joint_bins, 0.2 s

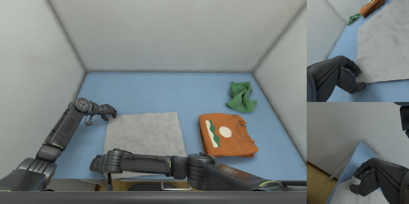R joints 24 -5 -87 82 20 -52 5, 231 234 814, 0 0 -100, 14 99 0, 24, tips 12 21 104, 17 58 105, 4 58 105, -11 58 102, -23 60 92. L joints 16 29 -17 74 65 -64 -63, 500 246 814, 0 0 -100, -50 87 0, 24, tips 13 -21 104, 18 -58 105, 4 -57 105, -11 -58 102, -23 -60 92. Torso joints 839. Base. Head 0 54. Camera 125 2 1499, 58 0 -82, 0 -100 0

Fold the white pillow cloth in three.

128 128 128 129 127 128 128 77 128 128 128 128 128 128 128 128 128 128 128 128 128 128 128 127 129 128 130 128 128 129 77 128 128 128 128 128 128 128 128 128 128 128 128 128 128 128 128 128 128 128 128 128
